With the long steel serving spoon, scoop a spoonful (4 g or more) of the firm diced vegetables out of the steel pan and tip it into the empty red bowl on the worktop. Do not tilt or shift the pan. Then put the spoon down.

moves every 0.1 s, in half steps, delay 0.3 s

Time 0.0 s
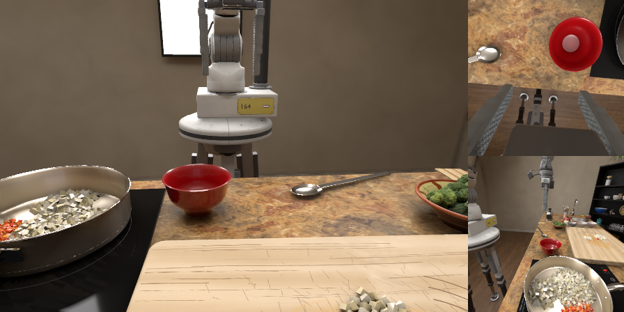C519 R500509387500600500400500491080e498415466

hold
R504504501500502500500
R514510505498508501494
R531522508497516503500
R549532513493524504490
R563544518491530505500
R570548520491534505495
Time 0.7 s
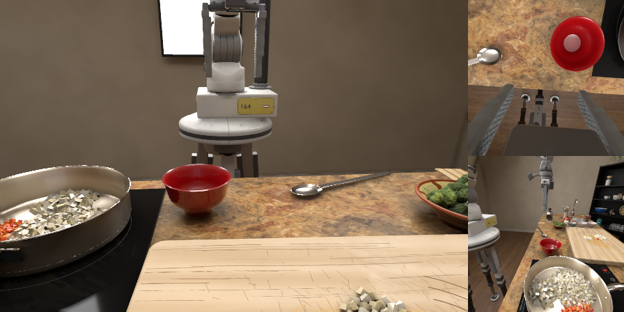C519 R503511388499600499400499497074e499415467

R572550522491536505500
R574552521489536507494
R575552523489536507500
R575552523489536505494
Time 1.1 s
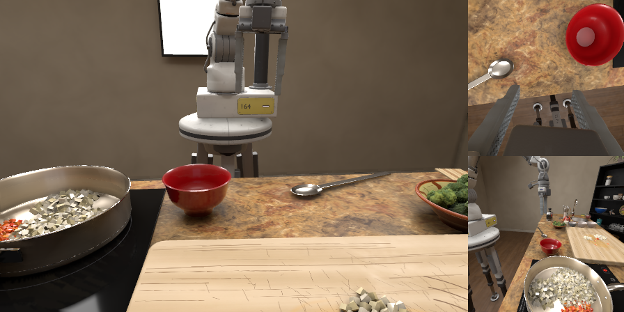C519 R517521391495600493402496520063e506415468

R574550521491538505500
R572550522491538505495
R574552521489536505500
R575552523489536505494
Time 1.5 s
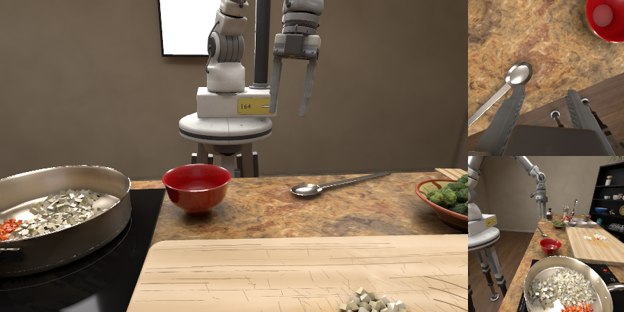C519 R532531396488599488411494544051e517417468

R575552523489538505500
R574552521489538505500
R573552524489536505500
R573550524491536505500
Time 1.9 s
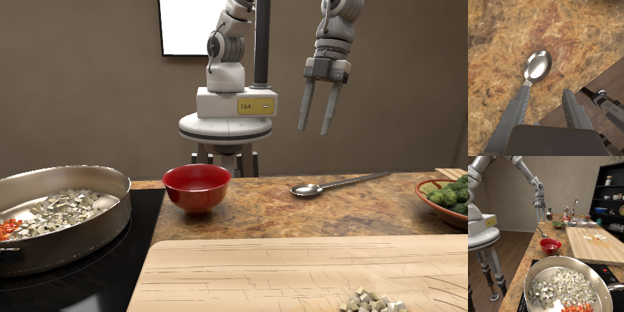C519 R547542400481597485425495566040e532424468

R570552522491534505500
R566556521491530505500
R555556518493524504500
R543554513496516501500
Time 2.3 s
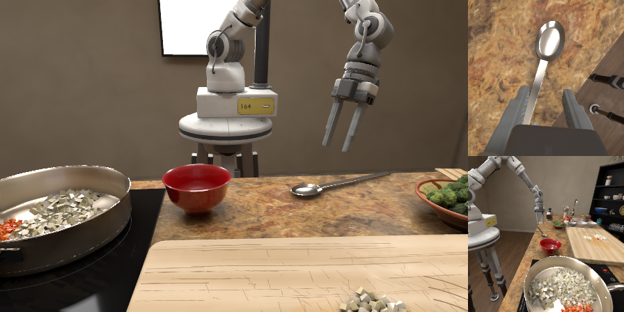C519 R562552405473595485444497583040e549434469

R529544509498508501500
R521532507498504499500
R509518504
hold
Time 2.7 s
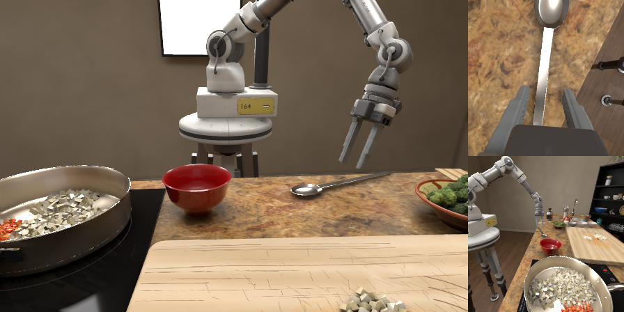C519 R571563408469594485455499589040e559444470

hold
hold
R502500499
R504504499
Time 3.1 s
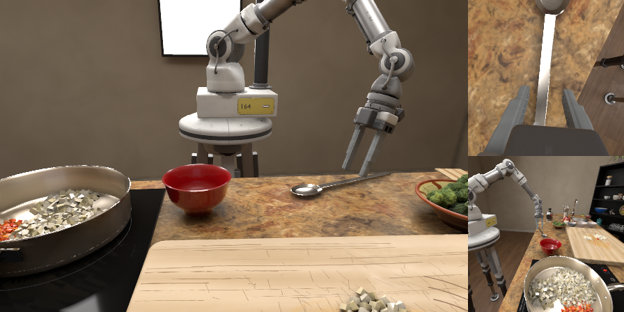C519 R572565408470594485456500590040e560446470

R506508498
R506512498501502502500
R504512501
R504512501
R504510499
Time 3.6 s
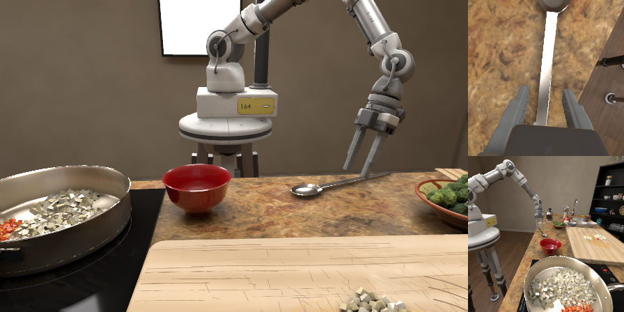C519 R573567408469594485456500590040e561447470

R504512499
R500512500
R500512500
R498512501
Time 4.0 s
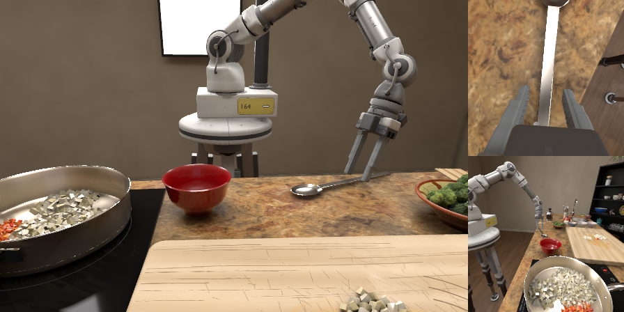C519 R574569408469594485457500590040e562449469

R500512500
R500500500
hold
hold
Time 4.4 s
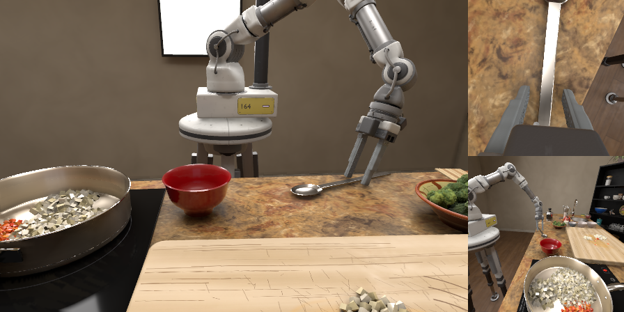C519 R574571408469594485457500590039e562450469

hold
hold
hold
R500500500502500499460
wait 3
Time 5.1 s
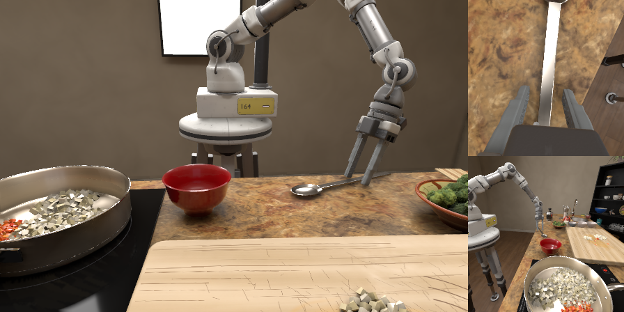C519 R574571408469594485457500590040e562450469

hold
hold
hold
hold
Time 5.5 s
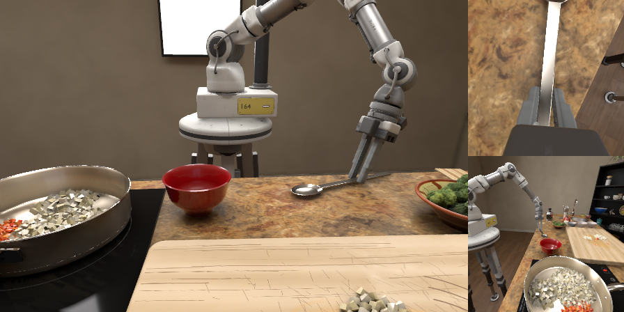C519 R574571408469594486457499590015e562450468

R496492501
R492480502499498498500
R478462504501494496500
R464448506502490493500
R444438509506486492500
R428434511508482490500
R416432513508480490500
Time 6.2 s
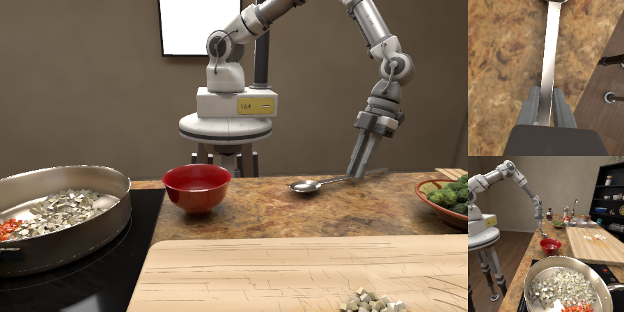C519 R571565408472595485454500589015e557442470

R412434514509478489500
R412436512509476489500
R409438508509478489500
R405446509510478491500
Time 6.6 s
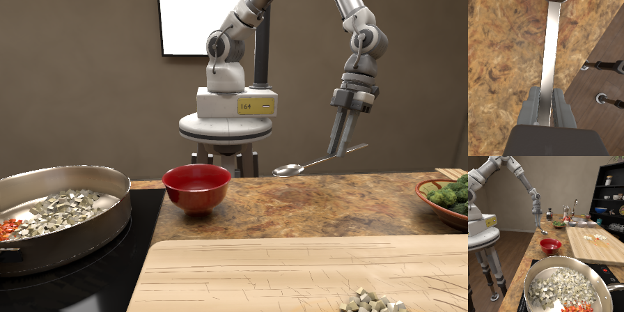C519 R556552411481597487443500582015e539426471

R401454509512476491500
R398464507512474491500
R396470506512474491500
R393474504512474492500
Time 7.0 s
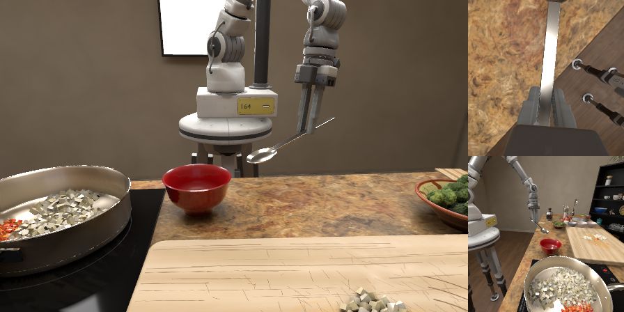C519 R537541413491599491430500572015e519415474

R393476502512474492500
R392476501512474492500
R390476499513474494500
R391476495513474494500
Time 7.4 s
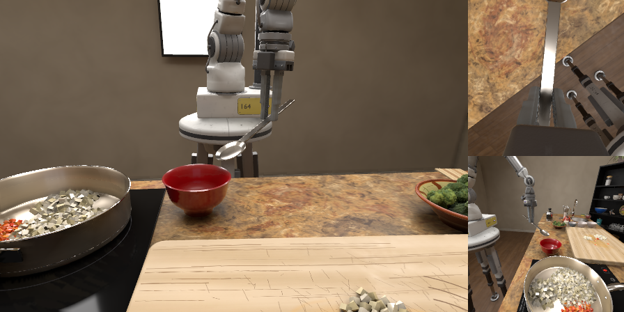C519 R516534414499600498418500558015e505411476

R390476493515474494500
R392478492515474494500
R392478490514474496500
R389478487514474498500
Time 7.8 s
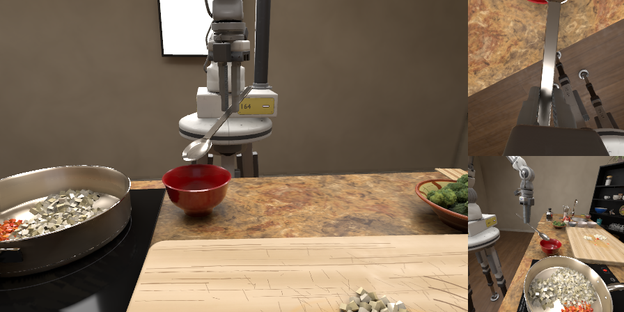C519 R496530414503600506410500544015e498411474

R387478488514474498500
R388484485514474498500
R390488485512474499500
R389496483510474499500
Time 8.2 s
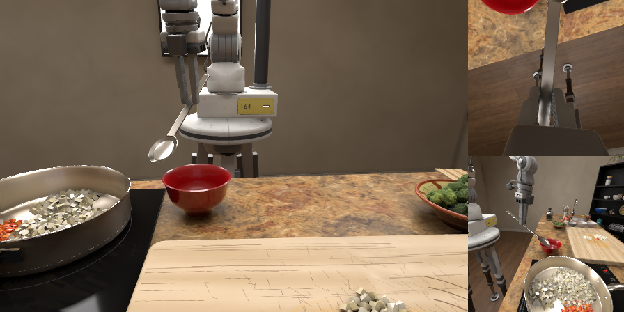C519 R471525412504598519403500525015e489415466

R388500483510474499500
R396504483508476500500
R406504482507478502500
R430504488505482503500
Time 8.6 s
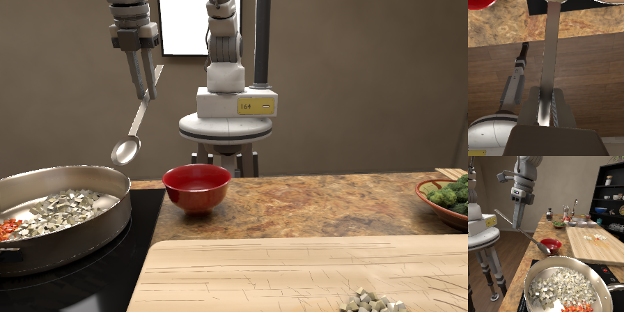C519 R449523409502596528400500506015e480422456

R454502492502488501500
R478500496
hold
hold
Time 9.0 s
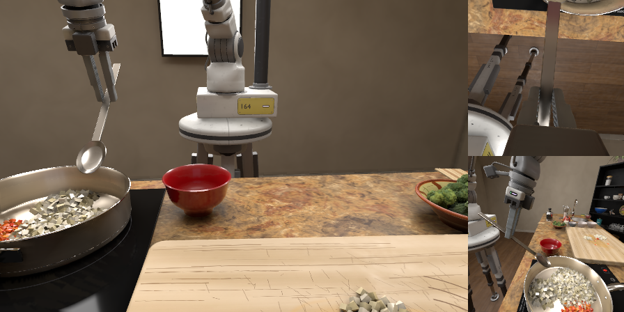C519 R431524406497594533400500492015e474428451

R502500499
hold
R501506498
R500518494
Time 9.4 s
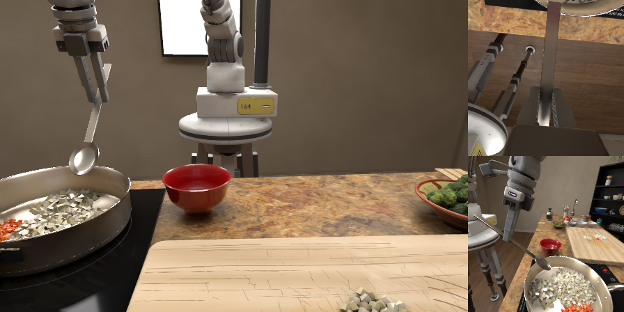C519 R430524405497594533400500491015e473429450

R501540487500498500500
R503562481
R504572478498500499500
R504568476494500500500
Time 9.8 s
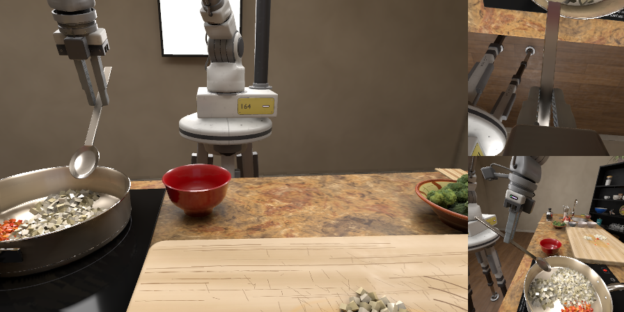C519 R430528404496594533400500491015e473431449

R501554475487500499500
R504542468483500498500
R504530462483500498500
R504520455489500499500
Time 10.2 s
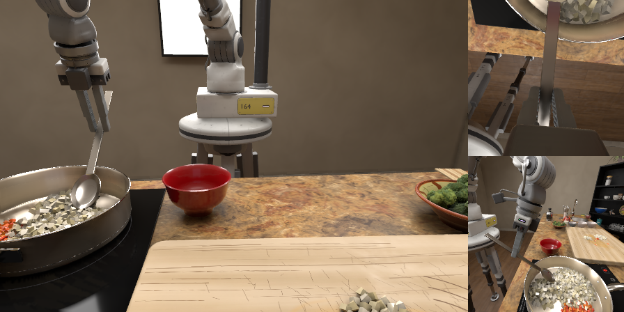C519 R430541399497596529400500490015e471437443

R505508451494500500500
R506504446
R506500445
R505500443
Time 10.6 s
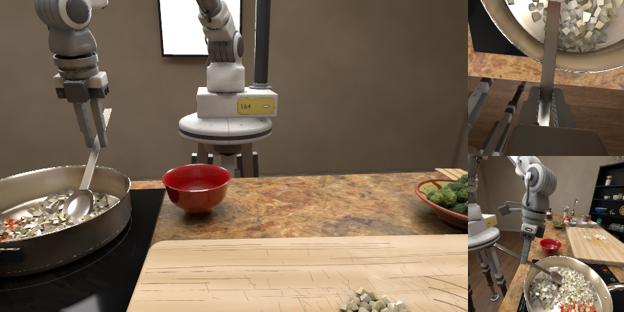C519 R431546391498598521400500490015e469440441

R504500447498500499500
R505504451496500499500
R504508462492500500500
R505510472489500499500
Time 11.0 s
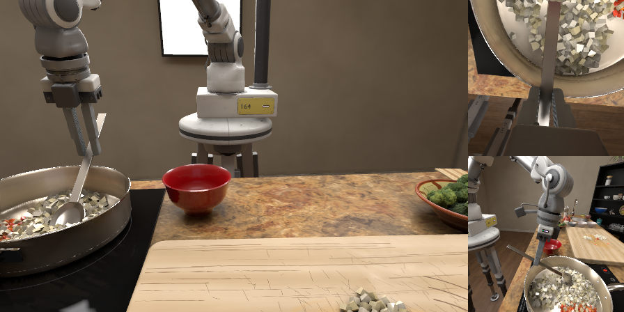C519 R432546379498598520400500490015e469448436

R502512483487500499500
R500516492487500499500
R499516498487498497500
R501516502487498497500
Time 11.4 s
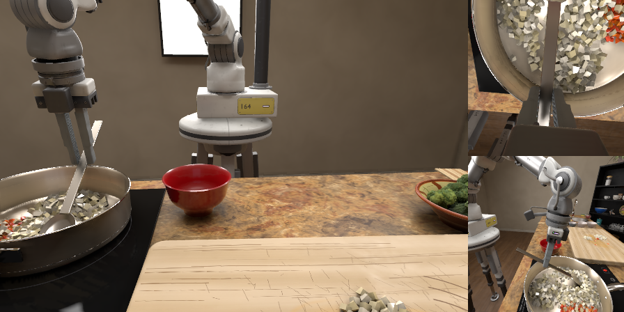C519 R433548373498599514400500491015e468450434

R499516502485500498500
R501518504485500498500
R500516506483500498500
R500512508481500499500
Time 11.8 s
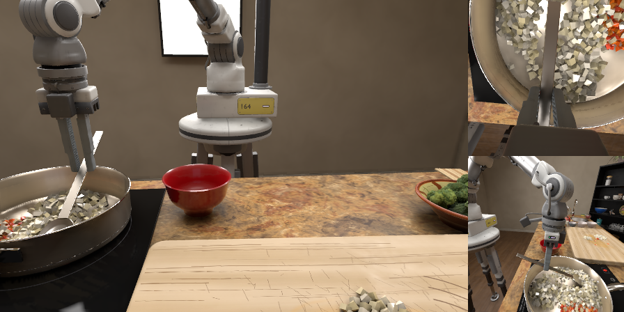C519 R433551373499600506400500490015e467448436

R500506508479500498500
R500496508474500497500
R497488511470500498500
R498482515468500496500
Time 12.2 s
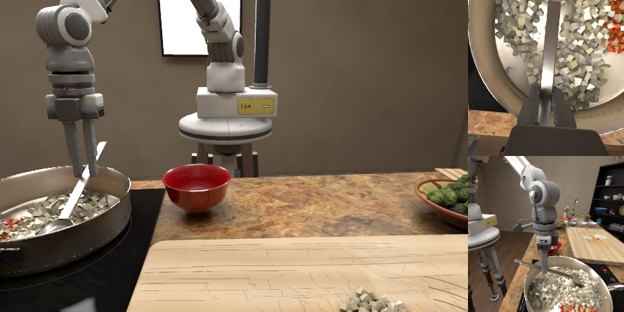C519 R433554375500600492400500490015e465441442

R506478521468502496500
R518474528472506497500
R543478536481512499500
R572486543491518498500
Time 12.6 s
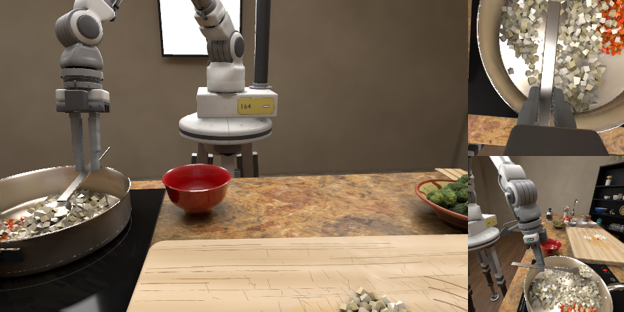C519 R433551378502595470400500491015e459433453

R593494545498524499500
R603496544500526500500
R604498546500526500500
R604498546500524500500
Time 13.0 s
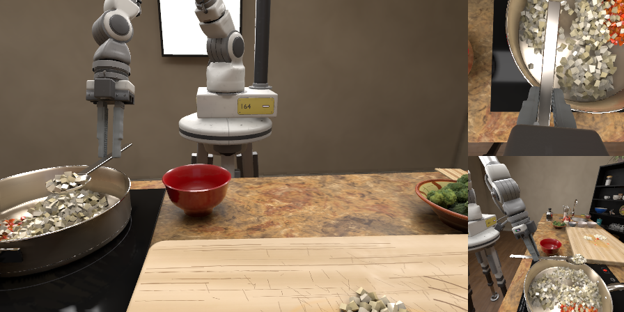C519 R443548385500592462400500501015e462426460

R604498548500520500500
R601496551502516499500
R600498554502512499500
R597498552502510499500
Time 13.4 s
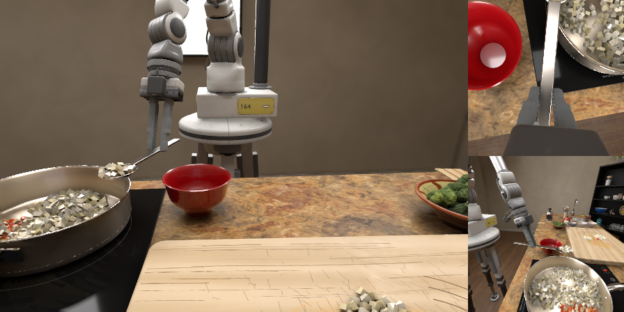C519 R467548395492592462402499520015e485417463

R592498549502508499500
R583496546504508499500
R568494537506506498500
R549494526506502498500
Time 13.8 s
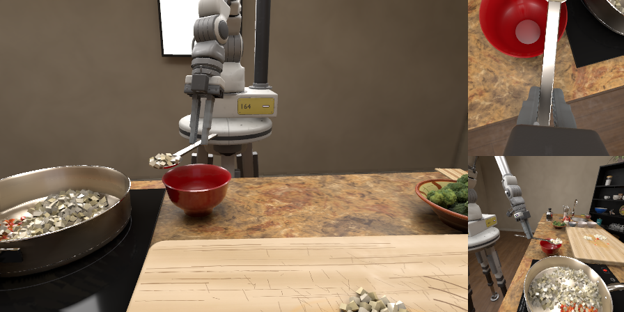C519 R486547406489593464404500528015e504414469

R527496515506500498500
hold
R502500501
hold
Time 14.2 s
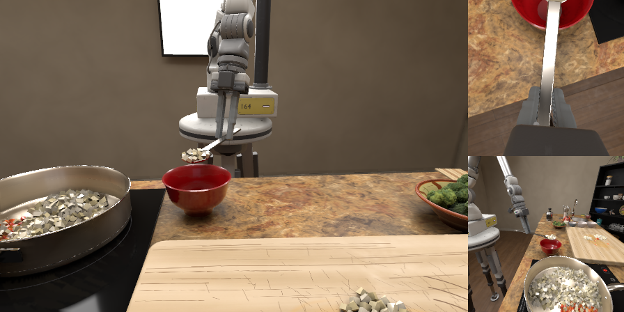C519 R496546411489594468405500531015e514413474

hold
hold
R500498500505500505500
R500492500513500509500
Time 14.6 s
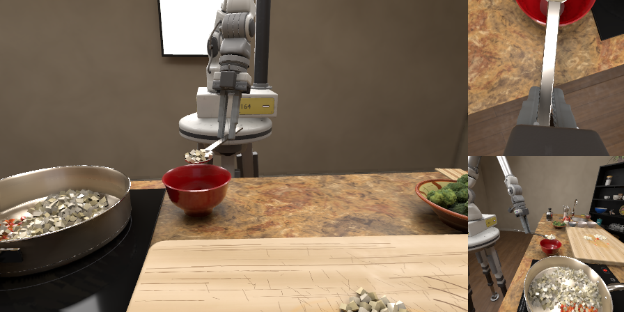C519 R497546412490594469405500531015e515413475

R499482498524498518500
R496476499534498526500
R493472496541494530500
R492470494542492532500
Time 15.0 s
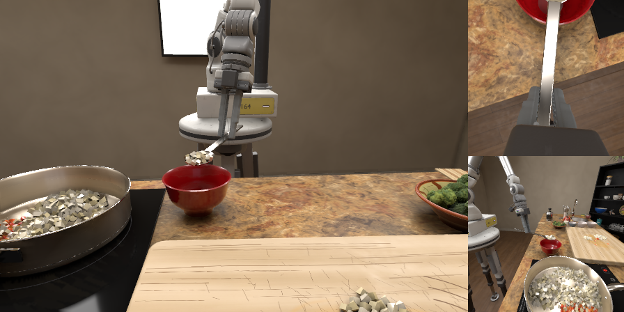C519 R497545412484596477405491530015e524416475

R490472494542490534500e574564467
R492476494542488538500
R492482492540482541500
R492484492539478543500
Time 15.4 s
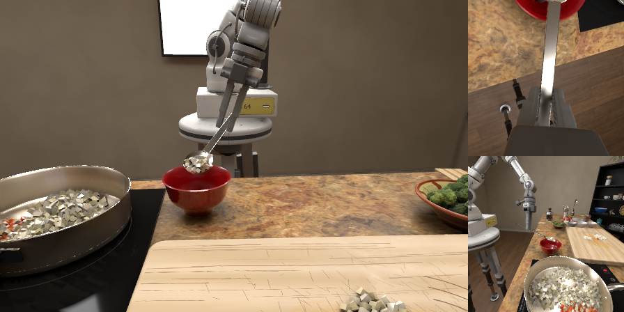C519 R495539411464593504409463518015e541427471

R492486492539476543500
R493486489537474544500
R492488488535472544500
R493490489531470545500
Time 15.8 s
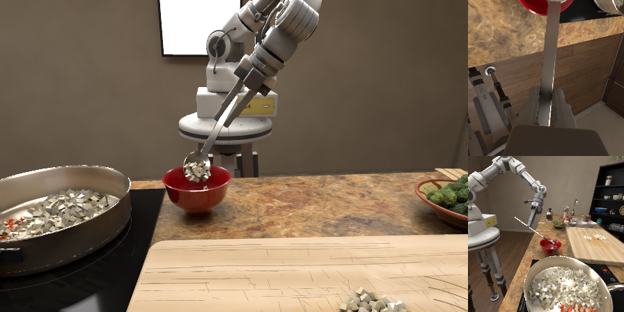C519 R494535409436574522423436492015e554442465

R494492493527468546500
R496494495523466548500e560584529
R497494497521464548500
R496494495520462550500
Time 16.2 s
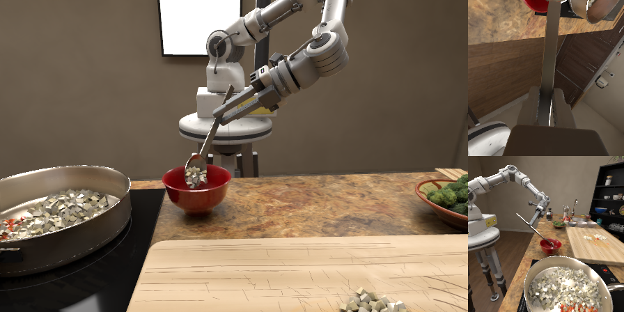C519 R492533407413545520451421462015e564458464

R497496497520462550500
R497496497520464549500
R499496496519464547500
R499496496518466543500
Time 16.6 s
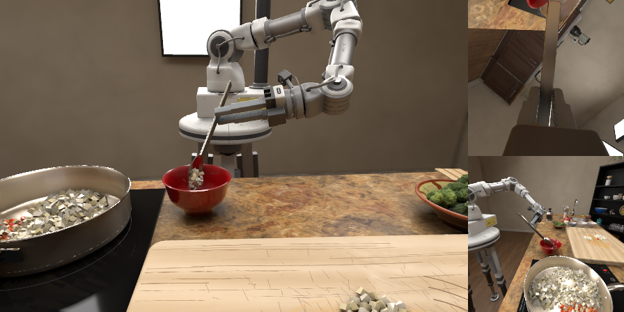C519 R492532406401510499492419442015e575476473

R499496498513474534500
R499496498508484523500
R499500498505492511500
R500500500
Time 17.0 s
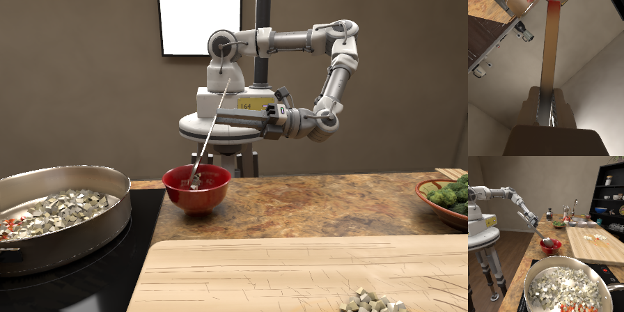C519 R491532406404484478527428435015e581489481

hold
hold
hold
R501496502495504495500
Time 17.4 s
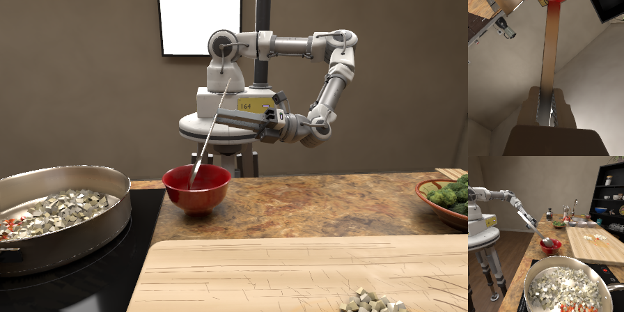C519 R491531405407478472535433435015e582496486

R502492506489510489500
R505484511480518479500
R510480514471526471500
R521484515468530465500
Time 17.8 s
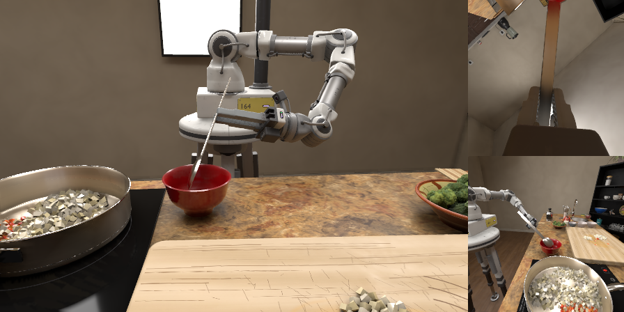C519 R492531406405481476531429436015e582493484

R531494516467532463500e482438474
R548506518467534461500
R561516519467534461500
R569522516467534461500
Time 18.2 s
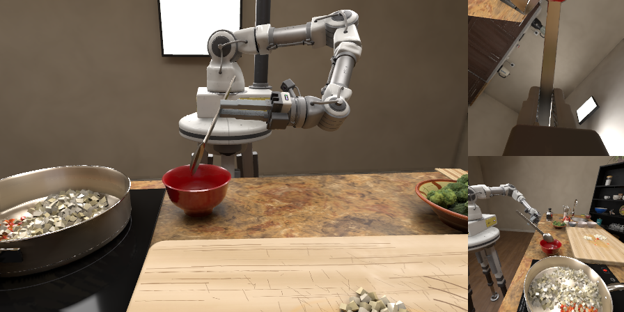C519 R496528409400501497501413450015e579480479

R571524516467534461500
R573526515465532462500
R572526513463530463500
R572524513463528463500
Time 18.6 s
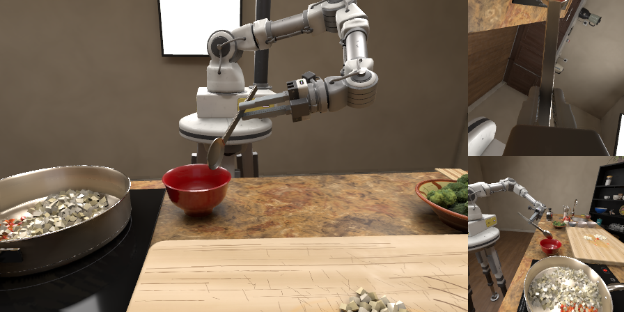C519 R509532412406530517467409475015e575470475

R574524511462528461500e491458519
R575526510461528463500
R577530508459528464500
R582536503460530467500
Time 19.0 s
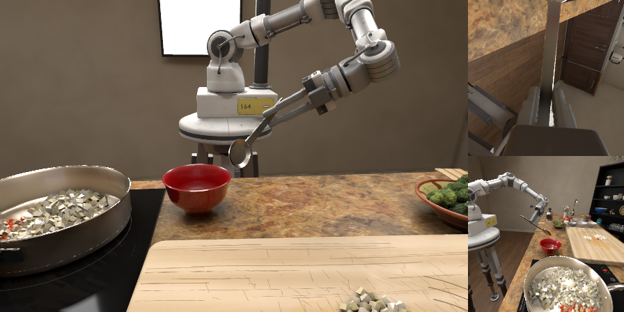C519 R524537415422558523442419508015e572461476

R586540497460534469500
R591544492461536471500
R592548487460538474500e513510523
R589550484458538476500e518520528
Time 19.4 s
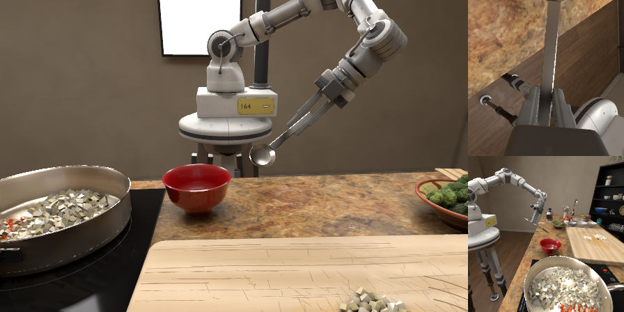C519 R540544416443580518431441542015e572456481

R588550482457536479500e520524536
R584550481455534481500e523530539
R577550479458532484500e525540539
R563552479466528489500
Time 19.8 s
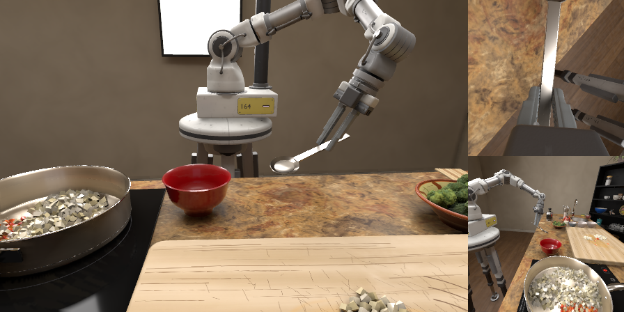C519 R559554413461592505439470573015e575460486

R547552481473522491500
R528546488482514495500
R515534494489508499500
R503522497
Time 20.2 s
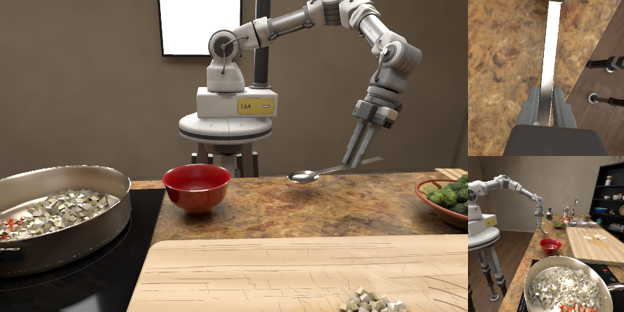C519 R572565409469594489454495588015e579469492

R500512500
hold
hold
R500500500
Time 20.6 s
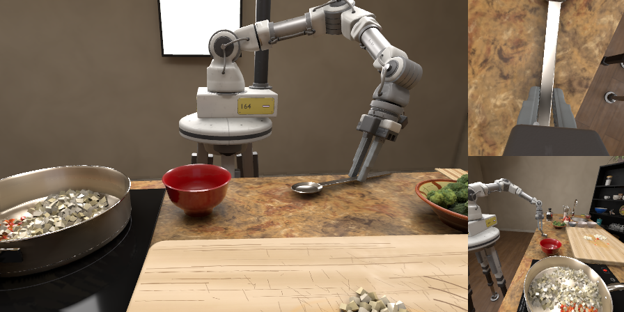C519 R574570408469594486457499590015e581473492

hold
hold
R500500500500500500525
hold
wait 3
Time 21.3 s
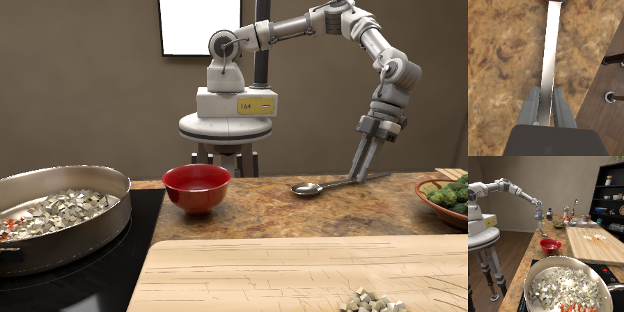C519 R574570408469594486457499590025e581473492

hold
R500496500
R500490500
R499476502
R495460505
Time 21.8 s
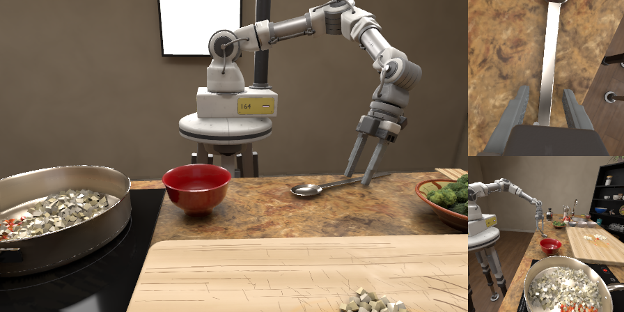C519 R574570408469594486457499590040e581473492

R491440511
R487426514e490454530
R484420519e487452535
R483420521500500500500e484450533
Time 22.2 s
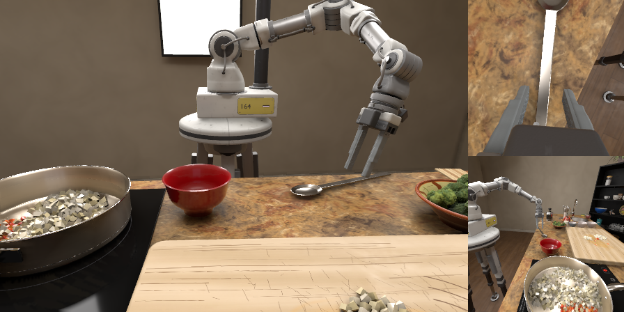C519 R573562409469594486457499590040e579467495

R484430519
R489448513
R494470508
hold
